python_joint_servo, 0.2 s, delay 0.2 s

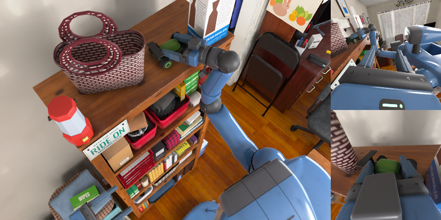R joints 6 101 91 24 -109 5, 607 -183 1889, 95 29 -14, 30 -95 0, 78. L joints 52 99 81 147 -90 159, 300 299 1901, -10 -100 -1, -93 9 -36, 57. Torso joints 830. Camera 115 292 2627, 36 -32 -87, -68 -73 -2
right.servo_j([0.105, 1.771, 1.582, 0.427, -1.903, 0.084])
right.gripper.move(0.078)
left.servo_j([0.902, 1.726, 1.419, 2.570, -1.578, 2.771])
left.gripper.move(0.057)
torso.move(0.830)

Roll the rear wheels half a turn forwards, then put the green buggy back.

right.servo_j([0.229, 1.808, 1.663, 0.633, -1.938, 0.194])
left.servo_j([0.902, 1.727, 1.423, 2.569, -1.575, 2.773])
